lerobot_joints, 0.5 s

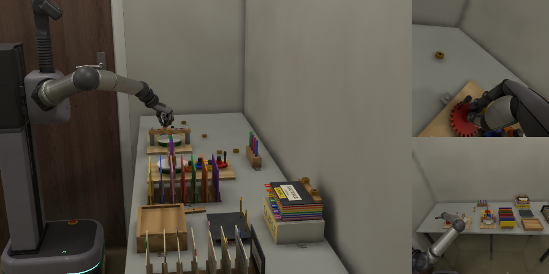R joints 124 46 50 110 75 41 -103, 545 -91 56, 1 24 -97, 100 0 1, 6, tips 12 27 105, 19 43 106, 5 48 105, -8 35 47. Torso joints 599. Base. Camera 472 -2193 655, 11 95 -30, 99 -12 -1
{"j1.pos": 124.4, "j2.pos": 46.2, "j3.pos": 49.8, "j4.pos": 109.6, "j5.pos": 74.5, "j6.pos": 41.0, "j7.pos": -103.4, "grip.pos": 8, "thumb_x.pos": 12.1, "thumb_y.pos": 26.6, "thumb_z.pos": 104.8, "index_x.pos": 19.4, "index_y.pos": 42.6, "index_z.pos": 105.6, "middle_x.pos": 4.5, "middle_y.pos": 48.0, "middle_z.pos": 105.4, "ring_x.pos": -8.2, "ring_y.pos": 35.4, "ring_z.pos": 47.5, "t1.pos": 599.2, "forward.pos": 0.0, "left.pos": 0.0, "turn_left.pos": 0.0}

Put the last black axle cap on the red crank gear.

{"j1.pos": 123.9, "j2.pos": 46.2, "j3.pos": 49.6, "j4.pos": 109.6, "j5.pos": 73.8, "j6.pos": 40.6, "j7.pos": -102.9, "grip.pos": 0, "thumb_x.pos": 13.9, "thumb_y.pos": 37.7, "thumb_z.pos": 101.6, "index_x.pos": 19.1, "index_y.pos": 41.2, "index_z.pos": 104.3, "middle_x.pos": 4.5, "middle_y.pos": 42.3, "middle_z.pos": 102.7, "ring_x.pos": -8.2, "ring_y.pos": 35.5, "ring_z.pos": 47.4, "t1.pos": 599.1, "forward.pos": -0.1, "left.pos": 0.0, "turn_left.pos": 0.0}
